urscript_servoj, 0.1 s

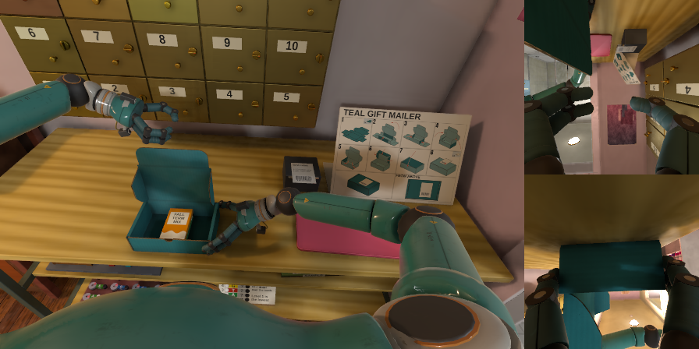R joints 68 50 -70 91 -55 28 20, 490 10 42, 7 87 -50, -100 8 0, 126, tips 0 -79 143, 12 75 146, -12 80 143. L joints 92 57 -66 61 -26 70 3, 614 97 290, -4 -92 -38, 99 -8 8, 46, tips 0 32 130, 12 -31 130, -12 -31 130. Torso joints 435. Base. Camera 19 -77 651, 75 -7 -66, -6 -100 4
servoj([1.1863, 0.8777, -1.2252, 1.5947, -0.9658, 0.4936, 0.3427]) # right
rq_move(0) # right
set_thumb([0.000, -0.079, 0.143]) # right
set_index([0.012, 0.075, 0.146]) # right
set_middle([-0.012, 0.080, 0.143]) # right
servoj([1.6091, 0.9963, -1.1502, 1.0712, -0.4543, 1.2162, 0.0494]) # left
rq_move(162) # left
set_thumb([0.000, 0.032, 0.130]) # left
set_index([0.012, -0.031, 0.130]) # left
set_middle([-0.012, -0.031, 0.130]) # left
set_torso([0.435])
set_base([0.000, 0.000, 0.0000])

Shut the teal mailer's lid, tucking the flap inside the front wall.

servoj([1.1869, 0.8775, -1.2257, 1.5948, -0.9665, 0.4924, 0.3433]) # right
rq_move(40) # right
set_thumb([0.000, -0.056, 0.150]) # right
set_index([0.012, 0.058, 0.151]) # right
set_middle([-0.012, 0.064, 0.149]) # right
